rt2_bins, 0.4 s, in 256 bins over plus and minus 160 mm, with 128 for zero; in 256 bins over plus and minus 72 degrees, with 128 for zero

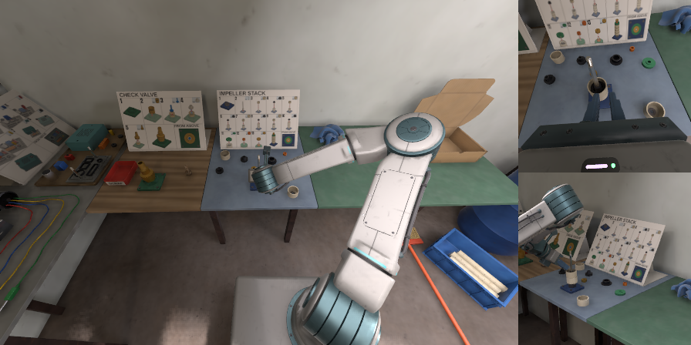R 541 139 931, 72 2 -69, 2 -100 0, 17. Camera 3 151 1525, 67 1 -74, 1 -100 0

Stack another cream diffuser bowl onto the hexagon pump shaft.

0 113 69 102 128 130 137 132
